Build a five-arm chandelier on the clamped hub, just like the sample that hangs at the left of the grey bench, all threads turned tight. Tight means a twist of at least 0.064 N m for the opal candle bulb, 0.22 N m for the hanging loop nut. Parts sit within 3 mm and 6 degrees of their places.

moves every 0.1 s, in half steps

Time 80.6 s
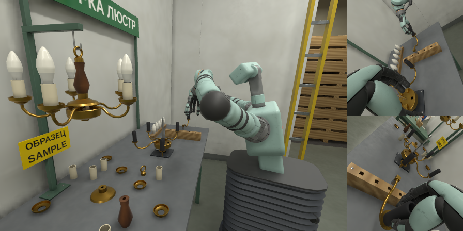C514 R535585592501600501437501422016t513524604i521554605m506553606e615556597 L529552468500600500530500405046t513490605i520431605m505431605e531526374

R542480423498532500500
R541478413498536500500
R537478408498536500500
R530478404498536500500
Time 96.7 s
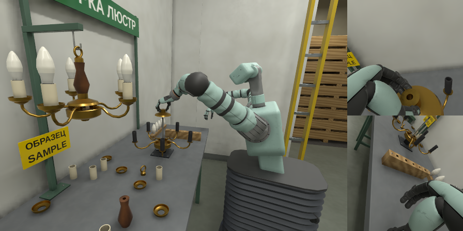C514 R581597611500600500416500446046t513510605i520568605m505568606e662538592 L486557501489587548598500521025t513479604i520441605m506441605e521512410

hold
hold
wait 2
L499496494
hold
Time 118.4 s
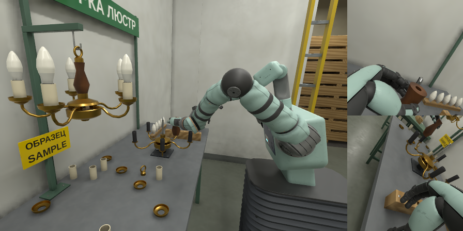C514 R567597572500600500428500430046t513510605i520568605m505568606e651538569 L505567477508530595600501491020t513476604i520444605m506444604e548509381

L506488523512494499500
L505492508
hold
hold
hold
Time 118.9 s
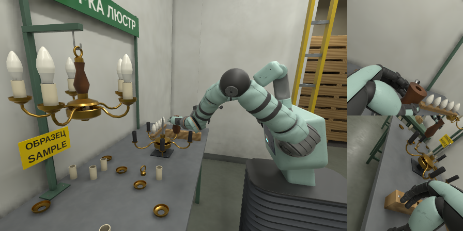C514 R567597572500600500428500430046t513510605i520568605m505568606e651538569 L505566479507527596600500493020t513476604i520444605m506444604e548509385

hold
hold
L502496496
hold
L502496496
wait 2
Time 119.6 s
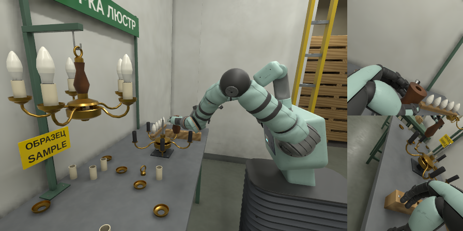C514 R567597571500600500428500430046t513510605i520568605m505568606e651538569 L505566479507527596600500493020t513476604i520444605m506444604e548509384

B500501500
B500506500
B500516500
Lt500489497i500507498m499505499 B500527500
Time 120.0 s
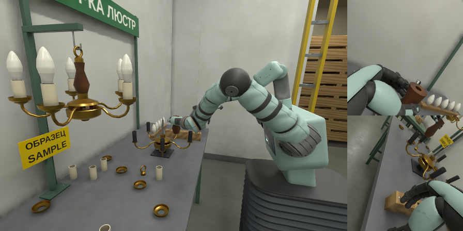C514 R567598570500600500428500430046t513510605i520568605m505568606e650538566 L504566477507527596600501493020t513476604i520444605m506444604e547509381

B500538500
B500547501
B500554501
B500560500
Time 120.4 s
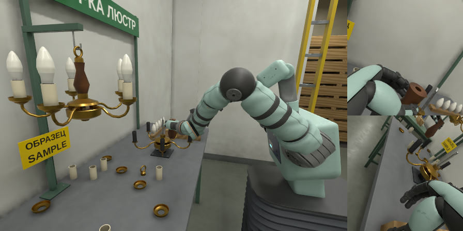C514 R561597549500600500429500430046t513510605i520568605m505568606e644538547 L498566456507526596600500493020t513476604i520444605m505443605e542509361

B499564500
B499565501
B500564501
B500562501
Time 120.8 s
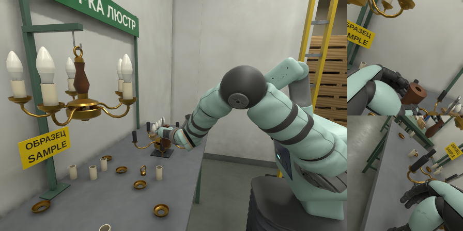C514 R553596522500600500429500430046t513510605i520568605m505568606e637538520 L491566429507526596600500493020t513476604i520444605m505443605e534509334

B500557500
B500550500
B500542501
B500532501
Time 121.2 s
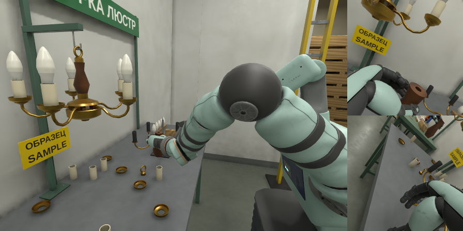C514 R547597499500600501429501430046t513510605i520568605m505568606e630538499 L485566407506526596600500493020t513476604i520444605m505443605e528509313

B500521500
B500510500
hold
hold
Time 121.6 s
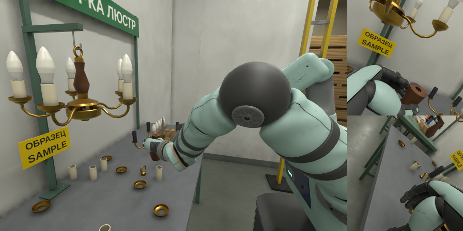C514 R545597494500600500429501430046t513510605i520568605m505568606e628538493 L483566401506526596600500493020t513476604i520444605m505443605e527509307

Lt502489497
hold
hold
L502510496
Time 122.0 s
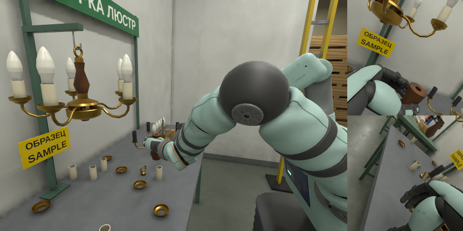C514 R545597495500600500429500430046t513510605i520568605m505568606e629538493 L483566402506526596600500493020t513476604i520444605m505444605e527509307

L502528500
L502554502e469544509
L500578500e456568507
L500594498e452586503
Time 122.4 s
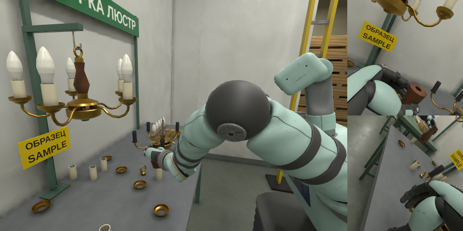C514 R545597495500600500429500430046t513510605i520568605m505568606e629538493 L483578403506527596600500493020t513476604i520444605m505444605e521518309

L502600498e454594507
L502590500e464588506
L502572500e474578497
L504548498e482562500
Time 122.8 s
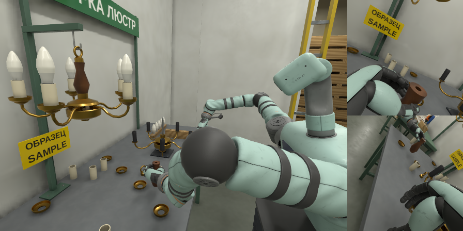C514 R545597495500600500429500430046t513510605i520568605m505568606e629538493 L483598403506527596600501493020t513476604i520444605m505444605e513536309

L504528498e490538503
L500512498e496516504
hold
hold
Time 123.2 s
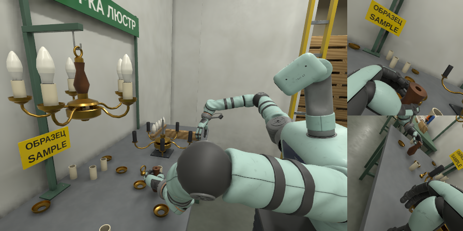C514 R545597495500600500429500430046t513510605i520568605m505568606e629538493 L483602403506526596600500493020t513476604i520444605m505444605e512540309

hold
L502500498504500502500
L502506498506500503500
L502510498
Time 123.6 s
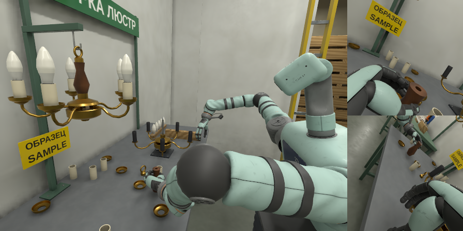C514 R545597495500600500429500430046t513510605i520568605m505568606e629538493 L483603403506524597600502493020t513476604i520444605m505444605e511542309

L502514498502500502500
L504516498
L504516498
L502508498
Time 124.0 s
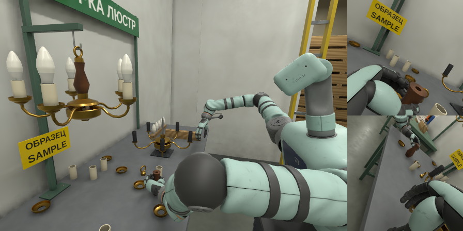C514 R545597495500600500429500430046t513510605i520568605m505568606e629538493 L483607403506524597600503493020t513476604i520444605m505444605e511546310

hold
hold
Lt501491498i499505499m500504499
Lt500497500i500502500m500501500
Lt500501500i500499500m500499500
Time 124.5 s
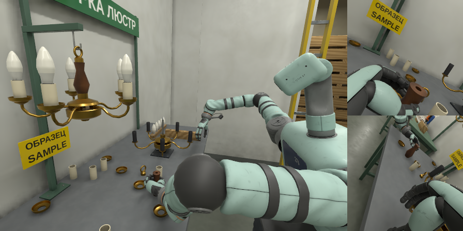C514 R545597495500600500429500430046t513510605i520568605m505568606e629538493 L483608403506524597600503493021t513477604i520444605m505443605e511547310

Lt500501500i500499500m500499500
Lt500502500i500498500m500498500
Lt500502500i500498500m500497500
Lt500506500i500494500m500494500
Lt500510500i500490500m500490500
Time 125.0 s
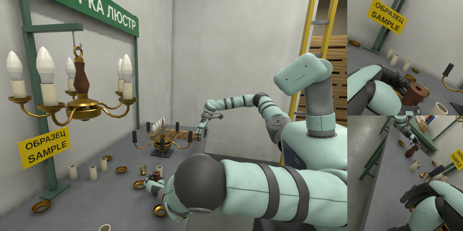C514 R545597495500600500429500430046t513510605i520568605m505568606e629538493 L483608403506524597600503493028t513480604i520440606m506439605e511547310

Lt500509500m500492500
hold
Lt500503500
hold
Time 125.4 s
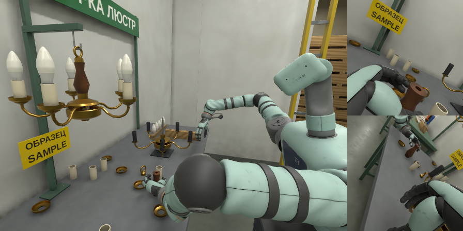C514 R545597495500600500429500430046t513510605i520568605m505568606e629538493 L483608403506524597600503493045t513489604i520432606m506431605e511547310

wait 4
L502494498
L502484498
L502468498
L502446498e508460495
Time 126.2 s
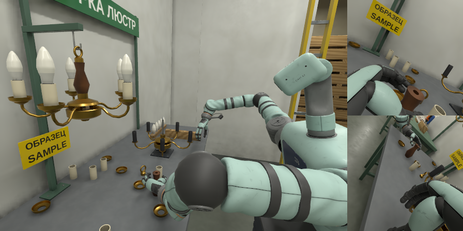C514 R545597495500600500429500430046t513510605i520568605m505568606e629538493 L483605403506524597600503493045t513490604i520432606m506431605e511544309

L502430498e511448491
L501436494498502500500e513450487
L502452484494506499500
L500466464488514501500
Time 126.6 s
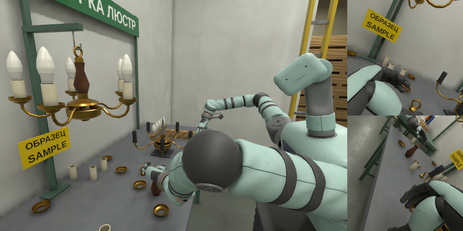C514 R545597495500600500429500430046t513510605i520568605m505568606e629538493 L483592402508526596600502491045t513490604i520432606m506431605e514533306

L502480445480520502500
L503488433476524504500
L504492427475526507500
L506494425475528507500
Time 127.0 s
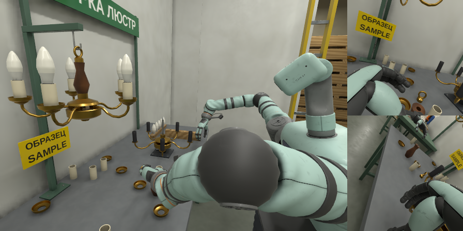C514 R545597495500600500429500430046t513510605i520568605m505568606e629538493 L484590388522542588597502475045t513490604i520432606m506431605e518529290

L509498433475528507500
Re492504503 L507500447481522506500e514600402
L497498454485514506500e513616416
L497496454487510507500e516588442
